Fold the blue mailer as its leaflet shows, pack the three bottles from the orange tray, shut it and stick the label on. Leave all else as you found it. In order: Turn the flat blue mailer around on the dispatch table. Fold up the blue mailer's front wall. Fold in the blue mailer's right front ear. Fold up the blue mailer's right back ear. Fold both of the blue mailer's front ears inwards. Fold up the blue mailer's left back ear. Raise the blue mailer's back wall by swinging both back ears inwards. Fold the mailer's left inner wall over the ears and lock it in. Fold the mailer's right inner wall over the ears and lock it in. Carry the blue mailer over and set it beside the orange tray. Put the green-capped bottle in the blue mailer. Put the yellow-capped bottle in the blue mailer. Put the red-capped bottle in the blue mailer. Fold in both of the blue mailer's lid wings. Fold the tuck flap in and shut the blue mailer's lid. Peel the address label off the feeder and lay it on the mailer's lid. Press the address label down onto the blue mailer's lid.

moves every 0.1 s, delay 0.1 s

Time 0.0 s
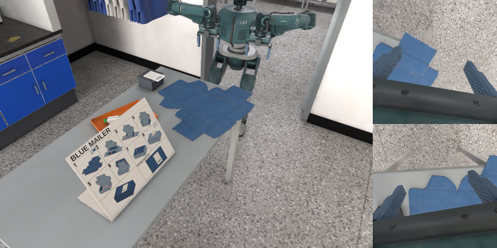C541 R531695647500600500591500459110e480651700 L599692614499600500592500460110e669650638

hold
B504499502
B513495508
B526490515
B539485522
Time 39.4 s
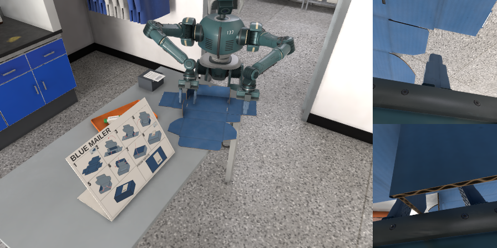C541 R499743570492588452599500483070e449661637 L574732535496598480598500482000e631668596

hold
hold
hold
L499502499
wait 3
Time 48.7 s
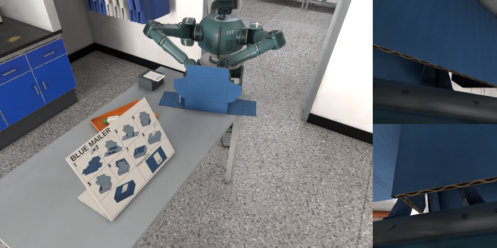C541 R498743570491587452598500482063e450661637 L551737563504582443600501509002e616659596

R499502499499500500460 L500505498
R499502500500500500460
R500502500500500500460
hold
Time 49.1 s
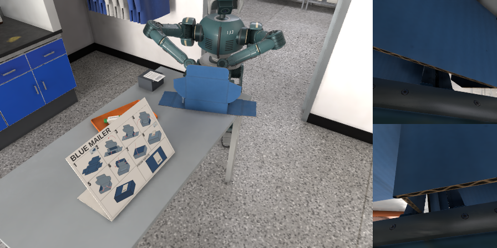C541 R498743570492587452598500482027e449661637 L551737563504582443600501509002e616659596

hold
hold
hold
hold
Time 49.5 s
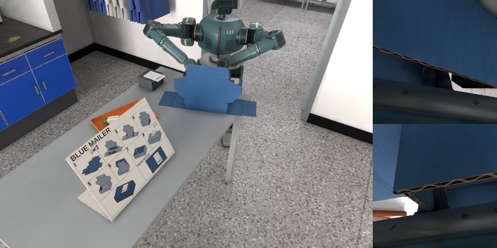C541 R498743570491587452598500481003e449661637 L551737563504582443600501509002e616659596

hold
R503504500
R503508500
R502512500
R502513500
hold
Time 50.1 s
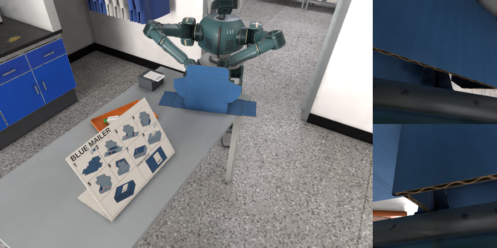C541 R498743570491587452598500481002e449661636 L551738563504582443600501509002e616659596

R502513500500498500500
hold
L499504498503499502518
L499502499
L499500499
L500495499
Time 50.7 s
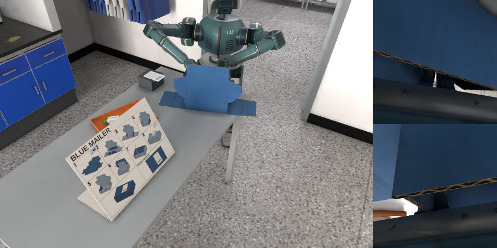C541 R498743570491587451598500481002e449661636 L551738563504582443600501510012e616660596

L500492499502501501500
L501485501505506500500
L502478502510512499500
L502473502512514498500
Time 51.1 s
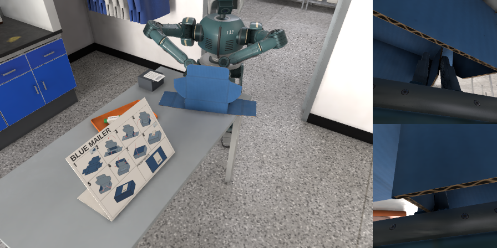C541 R498743570491587451598500481002e449661636 L551735563502584446600503508020e620658597

L504474502512514498500
L510477501512512498500
L519482500513510498500
L533490496514506498500
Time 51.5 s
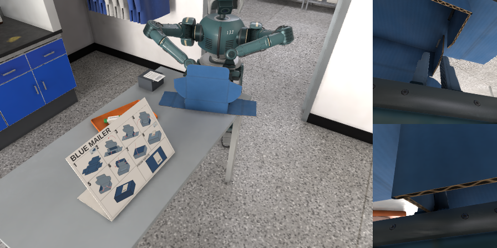C541 R498743570491587451598500481002e449661636 L554722565494593463599500486020e629655600

L545498493515502497500
L551506492514500497500e529510509
L550511492512500497500e528510510
L549515491509500498500e526513509
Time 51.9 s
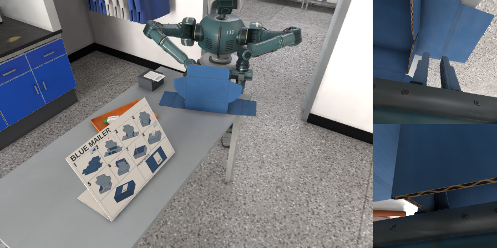C541 R498743570491587451598500482002e449661637 L572720563496599483598500480020e641658603

L549520490508500498500e524516508
L548522491508500498500e521515508
L545520491507500498500e517513507
L528513494e510508505
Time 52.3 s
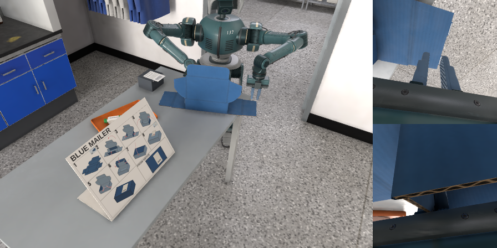C541 R498743570491587451598500482002e449661637 L593727559499600496598501480020e652665607

L508505497501500499500
hold
hold
hold
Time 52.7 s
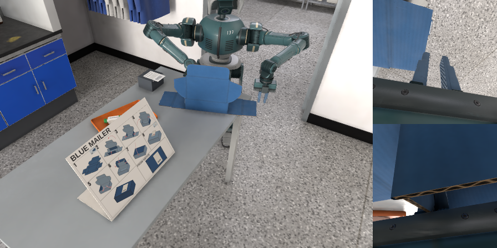C541 R498743570491587451598500482002e449661637 L600730557500600500598500480020e655667608

hold
L506517498
L511533497
L508535498
L498526500
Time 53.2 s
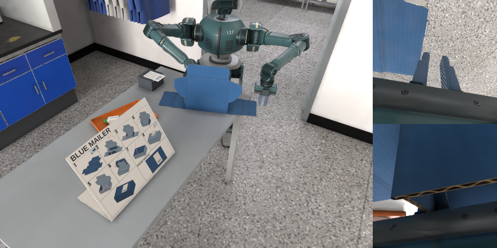C541 R498743570491587451598500482002e449661637 L603737557500600500598500480020e656670608

L491515501
L489505501
L490500500
L493498500
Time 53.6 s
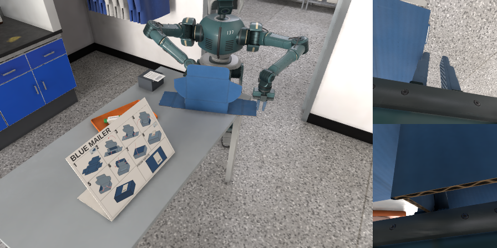C541 R498743570491587451598500482002e449661637 L600744557500600500598500480019e654672607

L493496500
L493493500
L493489500
L492485500e498491501
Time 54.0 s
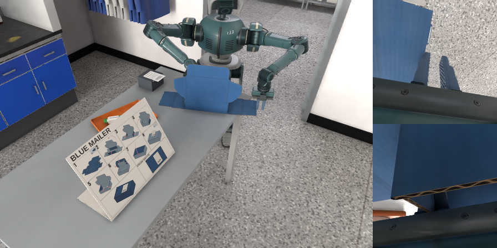C541 R498743570491587451598500482002e449661637 L600742558501600500598499481018e654672606

L489480501
L485477501
L481478502
L481482502
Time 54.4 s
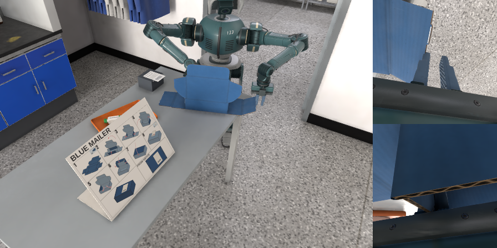C541 R498743570491587451598500482002e449661637 L597734558501600500598499480018e653668607

L494496499
L510510497
L518517495
L518516495
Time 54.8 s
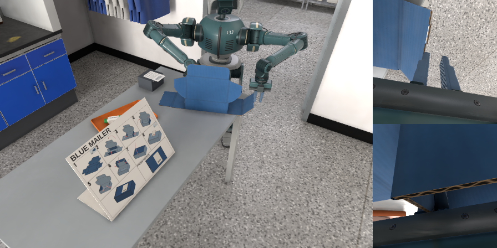C541 R498743570491587451598500482002e449661637 L596731558501600500598499480020e652667607

L512509497
hold
L500501499
hold
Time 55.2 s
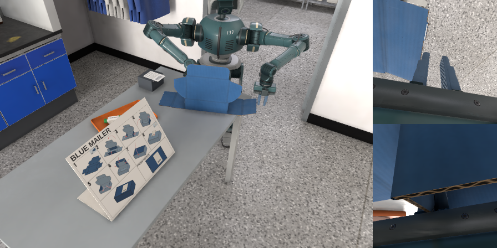C541 R498743570491587451598500482002e449661637 L601735557500600500598500480020e655669608

hold
hold
L500501498
hold
L500502498
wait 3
L500510498
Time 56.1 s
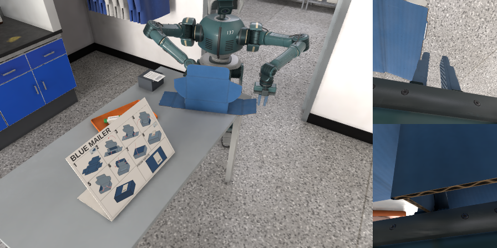C541 R498743570491587451598500482002e449661637 L601735557500600500598500480020e655669608

L499517498
L496513499e497502497
L492504500e495497497
L490492501e495494498
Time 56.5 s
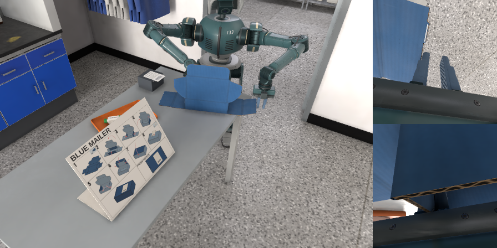C541 R498743570491587451598500482002e449661637 L600739557500600500598500480020e654671607

L489482501e495491499
L481472502
L474465503500501501508
L469462504
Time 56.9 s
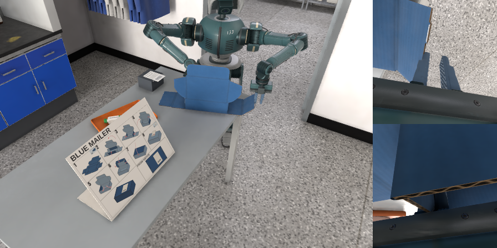C541 R498743570491587451598500482002e449661637 L594730558500600500598500480020e652667606

L467464504500500500514
L464470504
L464476504500500500516e475484494
L470484504e479488495
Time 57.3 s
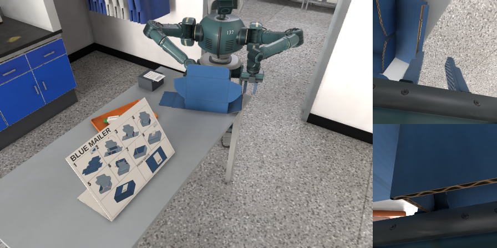C541 R498743570491587451598500482002e449661637 L580715561501600500598499480042e643660604

L477494503501500502517e486495496
L476507503502500508500e496505496
L472516504503500515516e504514496
L474518503502500518500
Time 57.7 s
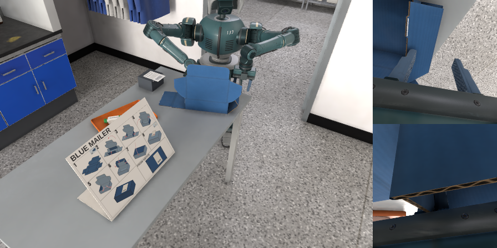C541 R498743570491587451598500482002e450661636 L571713563496600501598504480064e637658602

L480517502500500519513
L482515500498501518500
L484513499496501516489
L486510498494501511500
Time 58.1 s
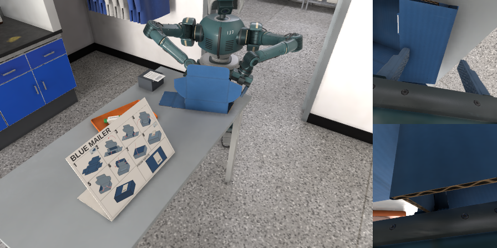C541 R498743570491587451598500482002e449661637 L560721565466594501592534478085e643666602

L488507498493500506478
L489505497492500503500
L490505497491500502484
L490504497491500502500
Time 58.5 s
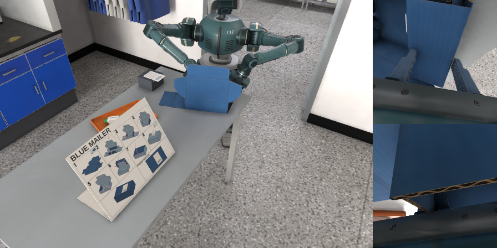C541 R498743570491587451598500482002e450661637 L555723564456590491588540474058e646669602

L490504498491500500500e497493500
L494506498491498495500e489487498
L497507497491496489500
L498508497491495487500
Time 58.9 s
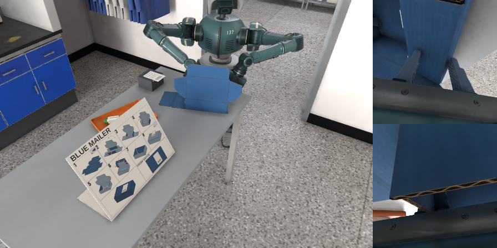C541 R498743570491587451598500482002e450661636 L552724564460589477590533470050e644666602

L499509497491495486500
L501512496491494487500
L502514495492494489500
L503516494493495491500
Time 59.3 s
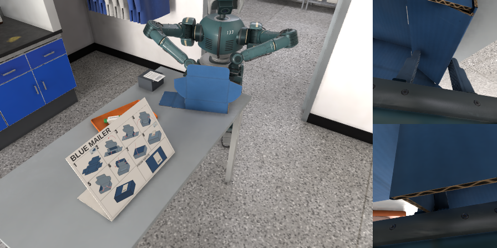C541 R498743570491587451598500482002e450661636 L552728563480590461596511476050e635659600

L504517493494496492500
L507518493495498495500
L508517492496499499460
L506513494498500500460
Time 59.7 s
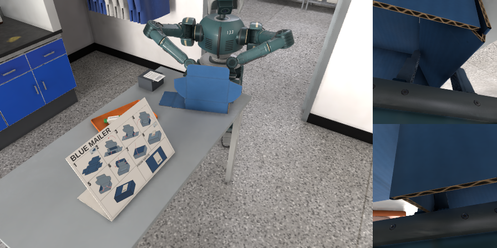C541 R498743570491587451598500482002e450661636 L554734561490588453598500480050e628659598

L503509495499500500460
L503506496500500499460
L504504496500499499500
hold
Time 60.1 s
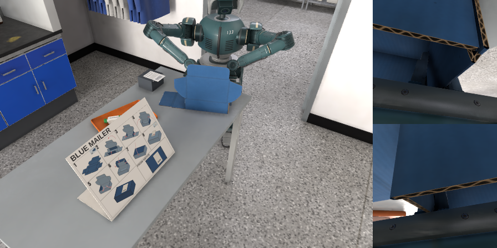C541 R498743570491587451598500481002e450661636 L555737560489587451598500479020e629661598

L501501497
hold
hold
hold
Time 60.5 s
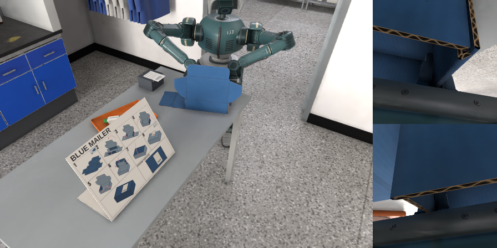C541 R498743570491587451598500481002e450661636 L556738559490587451598500480009e630661598

R500506499500499500518 L498506498500500500497
R500501499 L498511498e496502498
R500497499 L499517499
R500491500501499500500 L500522499501500499507
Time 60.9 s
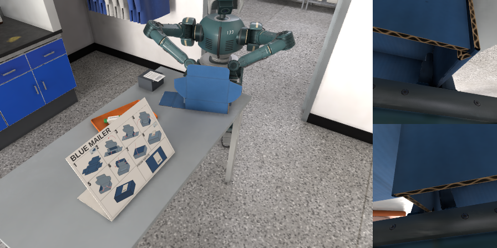C541 R498743570491587452598500482020e450661636 L556738559490586450598500480009e630661598

R500476505505500499500 L500527500
R500461511509501498500 L500527500501500500507
R496457514512501498500 L500526500
R490463514513501498500 L500525499
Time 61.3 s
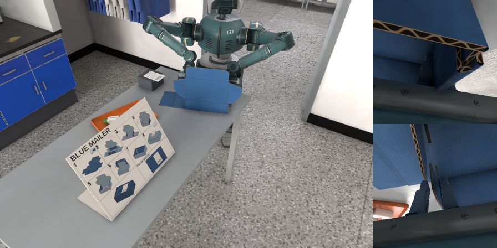C541 R498730574492591459598500481020e448656640 L556740559490587452598500480009e629662597

R476477512515501497500
R462491511517501497500 L500524499
R454503510516500497500e482509515
R453510508513500498500e483511515
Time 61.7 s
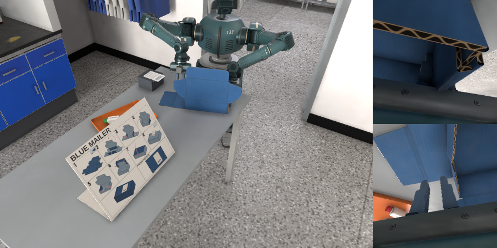C541 R486721580496598481598500480020e443655647 L556740560490587452598500480009e629662597

R452516507510500498500e484514513
R452521507509500499500e484515513
R452521506507500499500e486514512
R457520505507500499500
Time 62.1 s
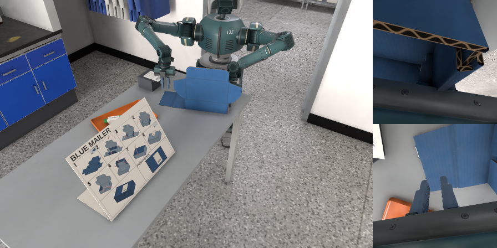C541 R467726585499600494598500480020e435660654 L556740560490588453598500480009e629662597

R474513503
R491505500
R499501498
hold
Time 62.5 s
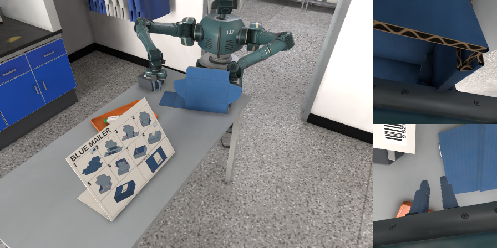C541 R456731587500600500598500480020e432664657 L556740560490588453598500480009e629662597

hold
hold
R501502497
R501502496
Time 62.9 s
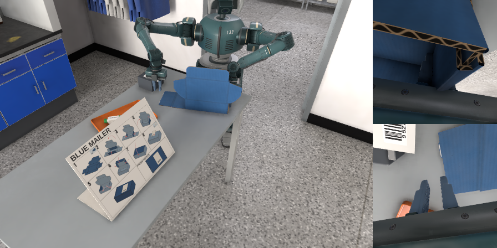C541 R456731587500600499598500480020e432664657 L556740560490588453598500480009e629662597

hold
hold
hold
L500524498
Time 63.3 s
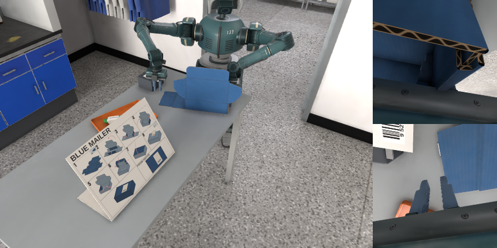C541 R456731587500600499598500480020e433664656 L556740560490588453598500480009e629662597

L500525498
hold
hold
hold
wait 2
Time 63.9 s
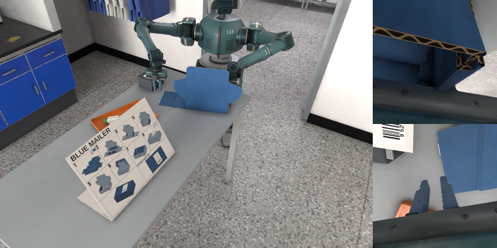C541 R456731587500600499598500480020e433664656 L556740560490588453598500480009e629662597

hold
hold
hold
hold
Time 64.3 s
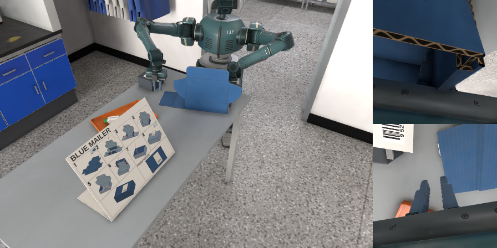C541 R456731587500600499598500480020e433664656 L556740560490588453598500480009e629662597

hold
hold
hold
R494519500501501500500 L500522498
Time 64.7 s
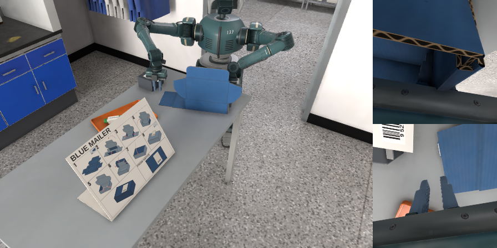C541 R456731587500600499598500480020e433664656 L556740560490588453598500480009e629662597

R490535501e493520502 L500520498
R494536500500501500500e494521500 L500517498
R502526498500501500500 L500515498
R508514497
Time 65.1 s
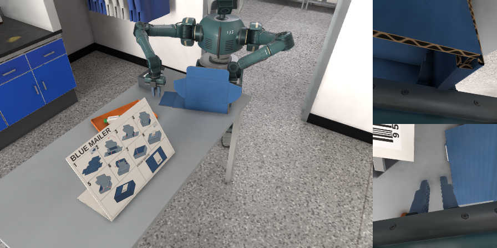C541 R454743587500600500598500478020e431670656 L556740560491588454598500480009e629662597

R511506497
R510502497
R507500497
R507498497
